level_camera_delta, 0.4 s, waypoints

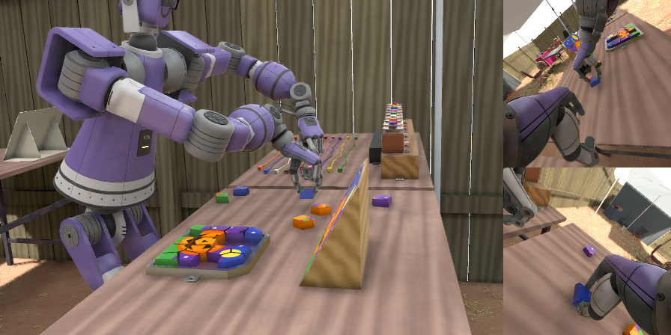R 136 357 1432, 0 100 0, 98 0 -20, 16, tips 15 24 124, 15 68 125, 6 43 67, -10 40 59. L 162 319 1629, 0 100 0, -22 0 98, 28, tips 16 -17 107, 16 -77 108, 6 -43 74, -10 -40 66. Base. Camera 1252, -1 20 98, 100 6 0

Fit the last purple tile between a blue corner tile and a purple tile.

R470466438500500500485t501511498i502489497m500501496r500501498 L586510509500439500504t499503502i499498502m500500500r500500499
